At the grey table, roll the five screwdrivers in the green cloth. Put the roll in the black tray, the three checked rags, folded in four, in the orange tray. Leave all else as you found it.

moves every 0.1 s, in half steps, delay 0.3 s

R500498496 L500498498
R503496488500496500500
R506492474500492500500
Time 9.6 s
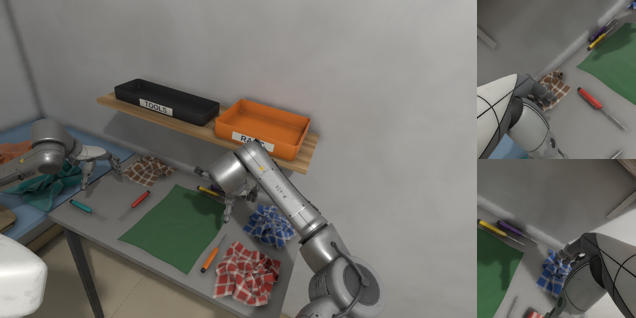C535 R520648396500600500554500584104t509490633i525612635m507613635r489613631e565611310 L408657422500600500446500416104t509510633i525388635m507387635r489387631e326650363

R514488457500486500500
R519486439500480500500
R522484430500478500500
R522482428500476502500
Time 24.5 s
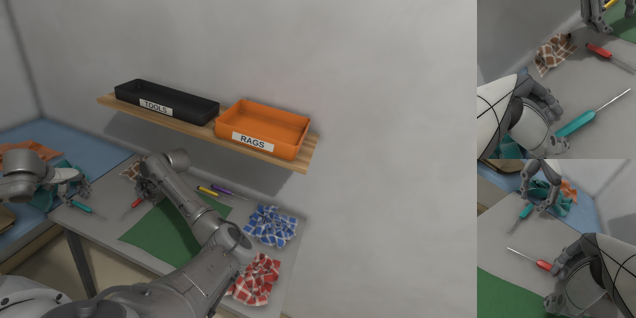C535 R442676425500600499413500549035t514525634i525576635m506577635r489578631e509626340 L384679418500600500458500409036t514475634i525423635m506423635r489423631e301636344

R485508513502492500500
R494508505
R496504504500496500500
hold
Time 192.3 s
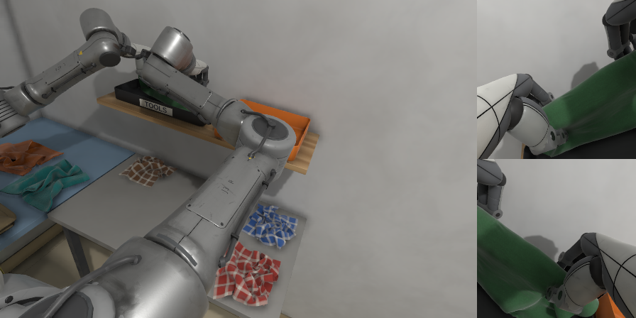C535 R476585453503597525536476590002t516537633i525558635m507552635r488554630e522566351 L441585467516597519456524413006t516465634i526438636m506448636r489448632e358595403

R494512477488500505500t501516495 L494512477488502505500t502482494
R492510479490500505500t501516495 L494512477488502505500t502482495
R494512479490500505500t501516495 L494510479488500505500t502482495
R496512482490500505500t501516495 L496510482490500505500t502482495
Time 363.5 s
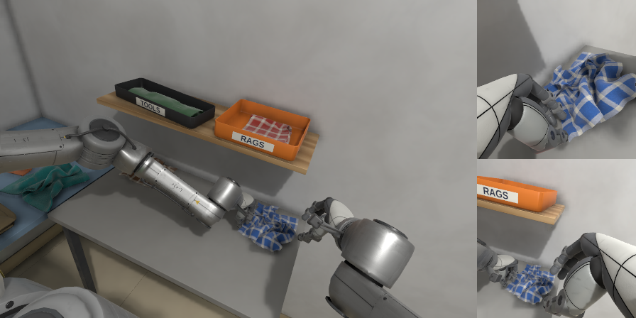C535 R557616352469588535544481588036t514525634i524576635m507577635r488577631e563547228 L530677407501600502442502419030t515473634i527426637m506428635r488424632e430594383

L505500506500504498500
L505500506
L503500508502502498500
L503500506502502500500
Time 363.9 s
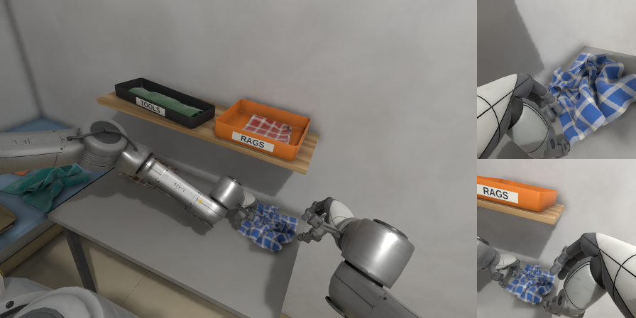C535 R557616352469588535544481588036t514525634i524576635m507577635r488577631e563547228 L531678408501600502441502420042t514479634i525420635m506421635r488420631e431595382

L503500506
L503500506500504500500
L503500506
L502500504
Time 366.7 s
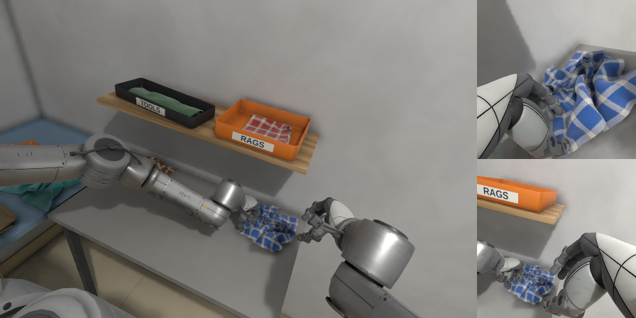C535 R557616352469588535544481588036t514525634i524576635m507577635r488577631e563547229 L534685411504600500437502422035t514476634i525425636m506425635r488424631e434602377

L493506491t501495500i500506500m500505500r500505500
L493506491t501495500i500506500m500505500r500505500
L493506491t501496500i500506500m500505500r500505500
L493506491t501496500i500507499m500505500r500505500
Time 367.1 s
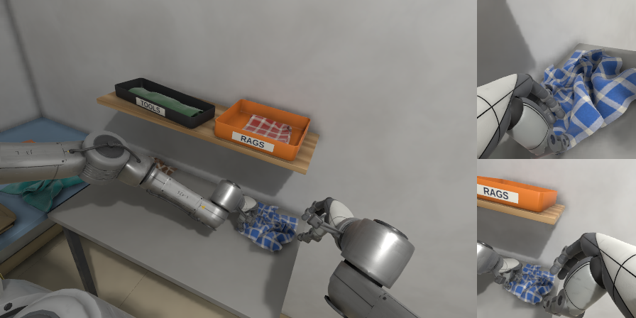C535 R557616352469588535544481588036t514525634i524576635m507577635r488577631e563548228 L533685410504600500437502422021t515470634i525433636m506432635r488431631e433601378

L493506491t501496500i499507499m500505500r500505500
L493506491t501496500i499506499m500505500r500505500
L493506493t500497500i500505500m500505500r500505500
L491506493t500497500i500504500m500505500r500505500
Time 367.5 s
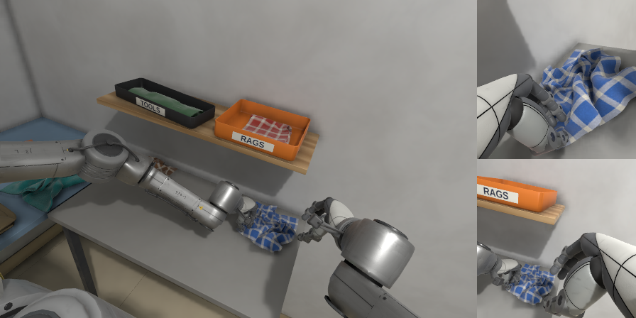C535 R557616352469588535544481588036t514525634i524576635m507577635r488577631e563548228 L533685409504600500437502422010t516465634i525440635m506437635r488436631e432601379

L491506493t500497501i500505500m500505500r500505500
L493506493t501496500i500505499m500505500r500505500
Lt501495500m500505500r500505500
Lt501497500i499504499m500506500r500504500
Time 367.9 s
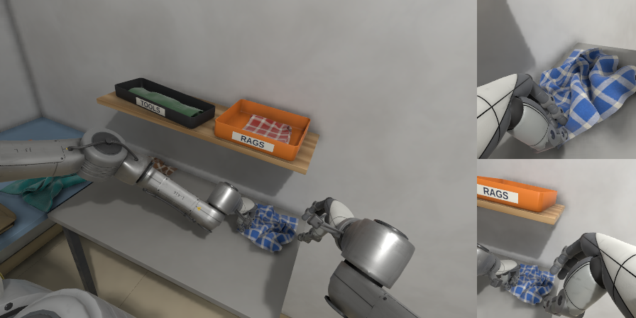C535 R557616352469588535544481588036t514525634i524576635m507577635r488577631e563548228 L532685408504600500437503422003t516462634i525444636m506442636r488443631e430601380

Lt501492498i498504499m500502499
Lt502483495i497509497m500504498
Lt503475491i496514494m500506496
Lt503475491i496515494
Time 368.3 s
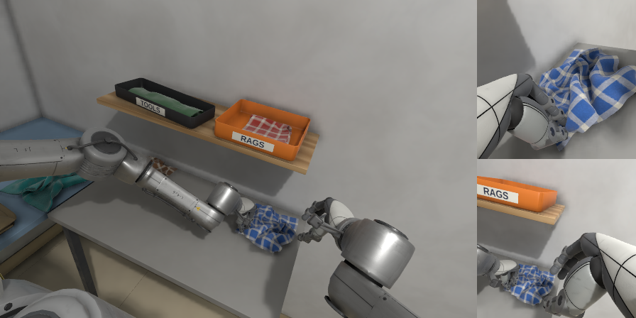C535 R557616352469588535544481588036t514525634i524576635m507577635r488577631e563548228 L532685408504600500437502422000t516462635i526445636m506446636r488448632e430601380

Lt503475491
Lt503476491
L496506498t503476491
L496504498t503476491
L494500497t503476491
L494494497t503476491
L494488495t503476491
L493482493500498500500t503476491
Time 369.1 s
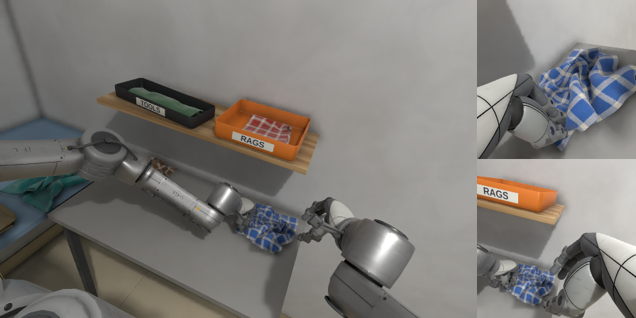C535 R557616352469588535544481588036t514525634i524576635m507577635r488577631e563548228 L532685408504600500437502422000t517460635i525446636m507446636r488448631e430601380

L489476493502494500500t503476491
L487470491502490502500t503476491
L485468489502488504500t503476491
L485466489500488504500t503476491e506472505
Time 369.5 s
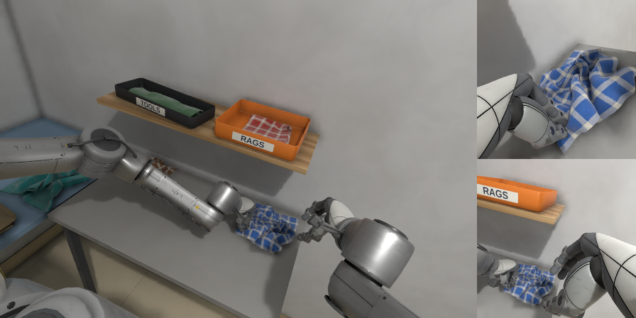C535 R557616352469588535544481588036t514525634i524576635m507577635r488577631e563548228 L531682407504600500438502421000t517460635i525446636m507446636r488448631e429599382

L485468489500488502500t503476491
L487472491502490502500t503476491
L489480491502492502500t503476491
Lt503476491
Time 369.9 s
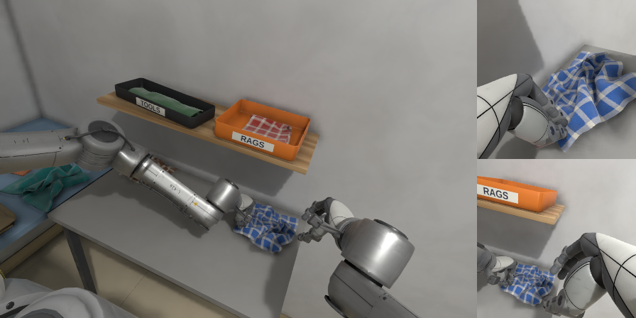C535 R557616352469588535544481588036t514525634i524576635m507577635r488577631e563548228 L528676405502600501445502417000t517460635i525446636m507446636r488448631e428593385

Lt503476491
Lt503476491
Lt503476491
Rt500498500i500503500m500502500r500502500 L496496498t503476491
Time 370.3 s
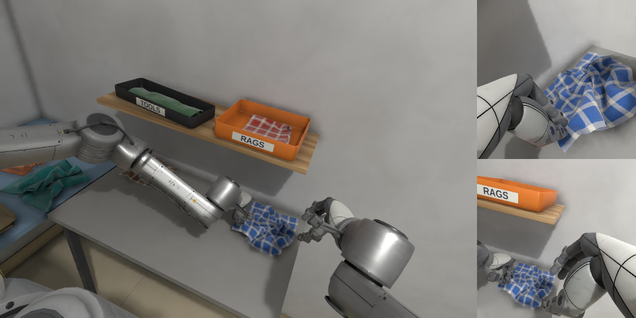C535 R557616352469588535544481588036t514525634i524576635m507577635r488577631e563548228 L527673404501600502449502414000t517460635i525446636m507446636r488448631e428592385

Rt499496500i500505500m500504500r500504500 L490490495500498500500t503476491
L485484491500496500500t503476491
L477476484498492500500t503476491
L472470479498490502500t503476491
L470466479498490502500t503476491
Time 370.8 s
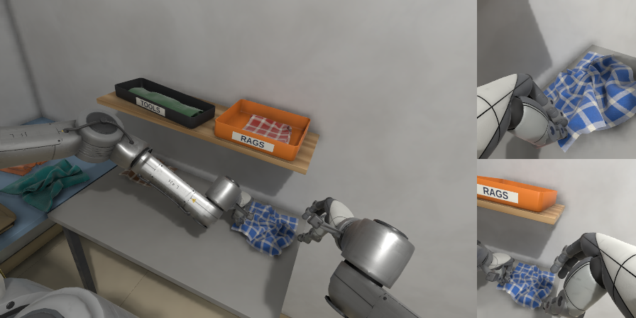C535 R557616352469588535544481588043t514522634i524580635m507580635r488581631e563548228 L526672403501600502450502414000t517460635i525446636m507446636r488448631e427591386

L470466479500490502500t503476491e489474511
R492498501502502502500 L470468477500490502500t503476491e491474509
R482500504504504504500 L470468479498490502500t503476491e491476509
R471502508505506506500 L468464479498490502500t503476490e489478509
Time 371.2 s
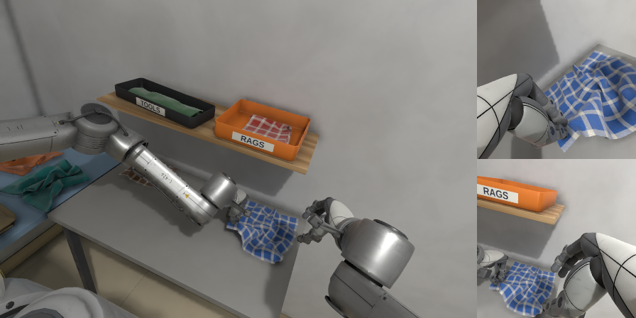C535 R557616352469588535544481588044t514521634i525581635m507581635r488581631e563547228 L520666399500600501456501410000t517460635i524446636m507445636r488448631e424586389

R463504509507508509500e505494514 L465460483498488502500t503476490e487476511
R459506508509510511500e510496525 L465456485498488502500t503476490e487474511
R459504508509510513500e510498525 L465454489498486502500t503476491e487472511
R459506508509510513500e512500523 L463452489498486502500t503476491e487470507
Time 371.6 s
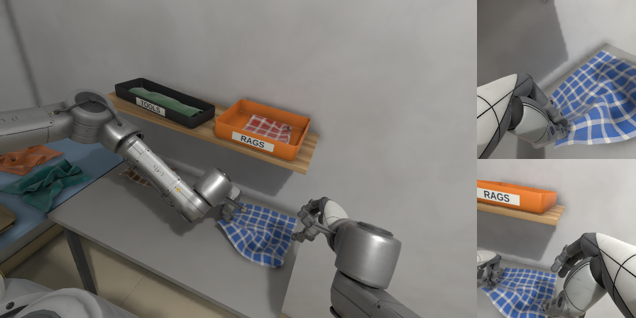C535 R552617354467586539549480585044t514521634i525581635m507581635r488581631e564547231 L514659395500600500463500407000t517460635i524446636m507445636r488448631e421581392

R459502508509510513500 L463454489498486502500t503476491e485472509
R459504508509510511500 L463452489498486502500t503476491e487472507
R461502511509510511500 L463454491498484504500t503476491
R463504511509510511500 L463452491496484504500t503476491
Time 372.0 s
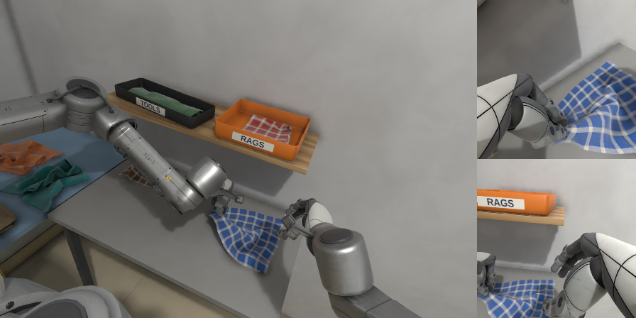C535 R545619356464580547557479579044t514521634i525581635m507581635r488581631e566547235 L507649393499600499472499404000t517460635i524446636m507445636r488448631e417575395

R463506509507510511500 L463452491498486502500t503476490
R463506509507510511500 L463452489498486502500t503476490
R461506507509510511500e514522529 L463452489498484504500t503476491
R465504507509510511500e514532523 L465450491498484504500t503476491
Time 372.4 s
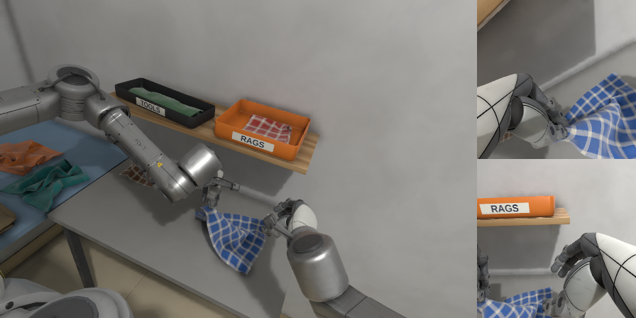C535 R538620359462574555564479574044t514521634i525581635m507581635r488581631e568549240 L500640391499600497482497402000t517460635i524446636m507445636r488448631e413569397

R465506505509510511500e514540521 L468448495498486502500t503476491
R465506507509510511500e514544523 L472446500498486502500t503476491
R465508507509510511500e514550523 L476446502498484504500t503476491
R467506507509510511500e512554523 L476444504498484504500t503476490e494458495
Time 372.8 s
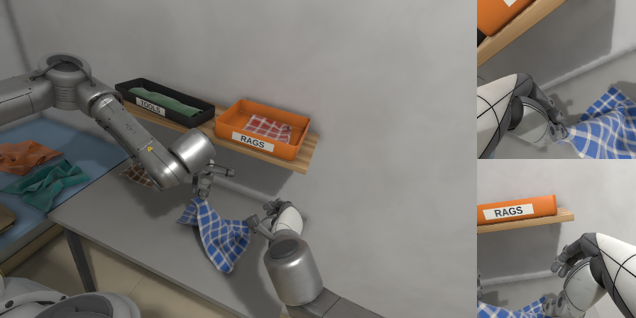C535 R531621361460567562571480568044t514521634i525581635m507581635r488581631e570554245 L493630390498600496493496400000t517460635i524446636m507445636r488448631e409563398

R467506505509510511500e510556521 L476444504498484502500t503476490e495444494
R467506505509510511500e510558523 L476444504500484502500t503476490e493432489
R466506503509510511500e508560525 L476442504500484502500t503476491e495424484
R465508505509510511500e506564525 L476444504498486502500t503476491e494426481
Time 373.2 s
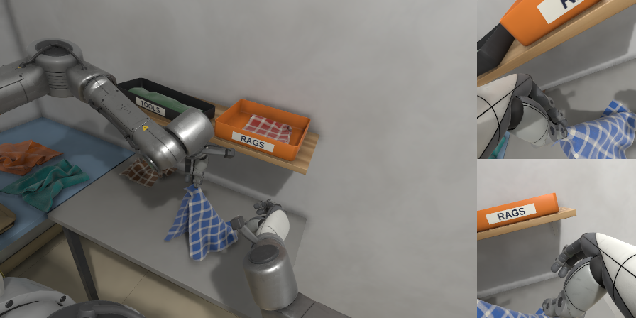C535 R524622363460560569577481561044t514521634i525581635m507581635r488581631e573564249 L488619391497600494504494400000t517460635i524446636m507445636r488448631e407554398

R467508505509510511500e504568524 L476442504498486502500t503476491e491438483
R467508505509510511500e500568524 L476442504498484504500t503476490e492442481
R468508503509510511500e498568524 L476444504500484502500t503476490e492440479
R470508501509510511500e494568524 L480448504500486502500t503476490e494450481
